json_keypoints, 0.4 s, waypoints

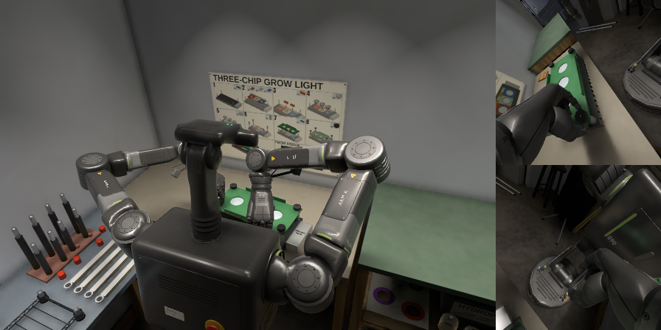R 284 -41 173, 0 0 -100, -95 -32 0, 20, tips 14 22 124, 15 71 125, 7 43 74, -10 40 66, -21 39 60. L 449 235 99, -1 1 -100, -3 100 1, 20, tips 15 -22 125, 15 -71 126, 7 -44 69, -10 -42 61, -22 -41 55. Base. Camera -393 -325 896, 76 37 -54, 39 -92 -7
{"right": {"points": [284.8, -40.7, 293.2, 303.2, -34.3, 173.2, 265.2, -47.2, 173.3], "thumb": [14.4, 22.2, 124.5], "index": [15.2, 71.4, 125.4], "middle": [6.5, 43.2, 73.8], "ring": [-9.8, 40.1, 66.2], "little": [-21.4, 39.5, 59.7]}, "left": {"points": [450.2, 234.2, 218.8, 448.7, 255.2, 99.0, 450.1, 215.2, 98.7], "thumb": [14.6, -22.4, 124.8], "index": [14.9, -71.2, 125.8], "middle": [6.8, -43.8, 69.4], "ring": [-10.4, -42.3, 60.6], "little": [-21.8, -40.7, 55.1]}, "base": [0.0, 0.0, 0.000]}

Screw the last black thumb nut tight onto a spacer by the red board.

{"right": {"points": [284.7, -40.4, 293.3, 303.1, -34.0, 173.3, 265.3, -46.9, 173.4], "thumb": [14.1, 21.4, 124.5], "index": [15.1, 71.7, 125.1], "middle": [6.5, 43.7, 73.2], "ring": [-9.9, 40.1, 66.0], "little": [-21.0, 39.5, 59.4]}, "left": {"points": [450.6, 234.4, 219.6, 437.3, 249.3, 99.7, 463.0, 220.4, 99.5], "thumb": [14.5, -23.1, 124.8], "index": [14.9, -70.5, 125.0], "middle": [6.1, -43.2, 74.4], "ring": [-10.3, -40.5, 66.0], "little": [-21.9, -39.8, 58.5]}, "base": [-0.1, 0.0, 0.000]}
